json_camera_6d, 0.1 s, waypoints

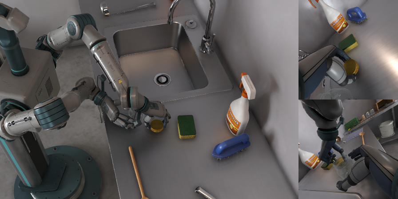R -61 53 1441, 93 13 35, 11 79 -61, 90, tips 15 -5 122, 21 99 120, 4 101 123, -12 100 120, -28 98 100. L 31 102 1430, -3 61 79, -97 18 -17, 46, tips 15 -16 122, 24 -78 123, 7 -77 123, -8 -28 65, -17 -31 56. Camera 1221, 2 -61 -79
{"right": {"position": [-0.061, 0.053, 1.441], "rotation": [0.355, -0.601, -0.716, 0.112, 0.788, -0.606], "gripper": 0.090, "thumb": [0.015, -0.005, 0.122], "index": [0.021, 0.099, 0.120], "middle": [0.004, 0.101, 0.123], "ring": [-0.012, 0.100, 0.120], "little": [-0.028, 0.098, 0.100]}, "left": {"position": [0.031, 0.102, 1.430], "rotation": [0.243, 0.774, -0.585, -0.970, 0.177, -0.169], "gripper": 0.046, "thumb": [0.015, -0.016, 0.122], "index": [0.024, -0.078, 0.123], "middle": [0.007, -0.077, 0.123], "ring": [-0.008, -0.028, 0.065], "little": [-0.017, -0.031, 0.056]}}

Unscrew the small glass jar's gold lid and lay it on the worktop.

{"right": {"position": [-0.092, 0.045, 1.426], "rotation": [0.366, -0.598, -0.713, 0.113, 0.789, -0.603], "gripper": 0.090, "thumb": [0.015, -0.005, 0.122], "index": [0.021, 0.099, 0.121], "middle": [0.004, 0.102, 0.123], "ring": [-0.012, 0.101, 0.119], "little": [-0.028, 0.098, 0.101]}, "left": {"position": [0.030, 0.111, 1.443], "rotation": [0.232, 0.774, -0.589, -0.972, 0.170, -0.160], "gripper": 0.032, "thumb": [0.016, -0.024, 0.121], "index": [0.024, -0.075, 0.123], "middle": [0.007, -0.072, 0.122], "ring": [-0.008, -0.028, 0.063], "little": [-0.016, -0.031, 0.057]}}
